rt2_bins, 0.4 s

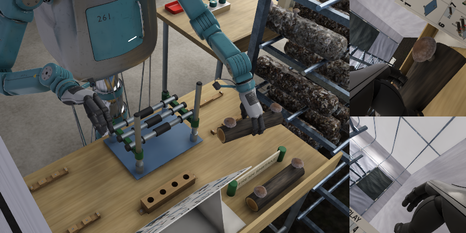R 475 -265 391, 82 0 -57, 57 0 82, 35, tips 15 22 124, 24 72 125, 6 72 126. L 561 244 154, 4 17 -98, -98 22 0, 52, tips 15 -13 125, 24 -80 125, 7 -80 126. Base. Camera 1066 -538 1066, -54 46 -70, 62 78 3

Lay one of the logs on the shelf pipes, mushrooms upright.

0 128 128 128 128 128 128 161 128 128 128 128 128 128 128 128 128 115 80 175 129 130 73 157 128 128 128 128 128 128 128 128 128 128 128 128
